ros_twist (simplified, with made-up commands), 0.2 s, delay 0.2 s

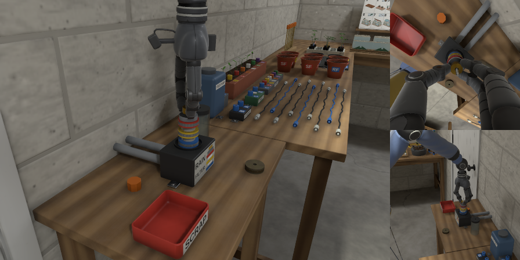R 694 54 173, 4 -2 -100, 79 -61 5, 16, tips 0 -19 176, 15 20 178, -15 18 178. Camera 272 492 398, 61 -67 -42, -73 -68 2

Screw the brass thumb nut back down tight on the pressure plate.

twist: {linear: {x: 0.002, y: 0.008, z: -0.004}, angular: {x: 0.01, y: 0.00, z: -1.24}}
gripper: {position: 0.001}
thumb: {thumb_x: 0.000, thumb_y: 0.000, thumb_z: 0.000}
index: {index_x: 0.000, index_y: 0.000, index_z: 0.000}
middle: {middle_x: 0.000, middle_y: 0.000, middle_z: 0.000}
